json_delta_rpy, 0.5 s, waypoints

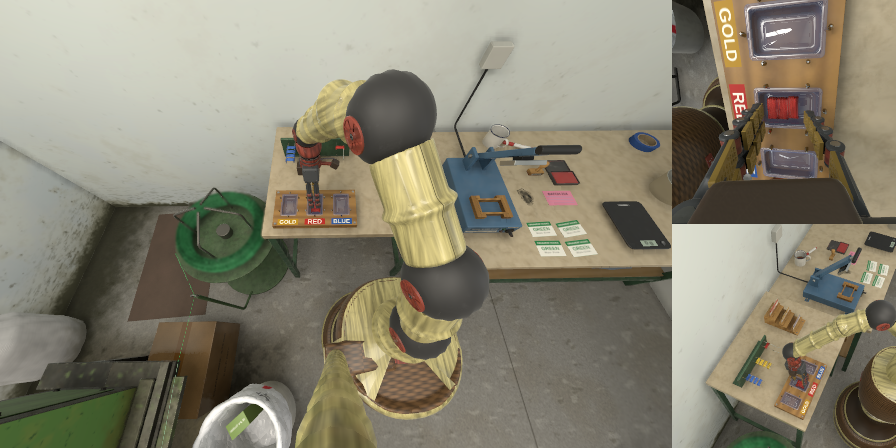R 516 220 871, -17 1 -99, 98 -8 -17, 53. Base. Camera 38 188 1608, 44 -5 -90, -10 -99 0

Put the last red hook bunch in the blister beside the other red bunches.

{"arm": {"position": {"x": 134.5, "y": -83.0, "z": 44.6}, "rotation": {"roll": -0.3, "pitch": -7.3, "yaw": 0.0}, "grip": 0.78}, "base": {"forward": -0.1, "left": 0.0, "turn_left": 0.0}}
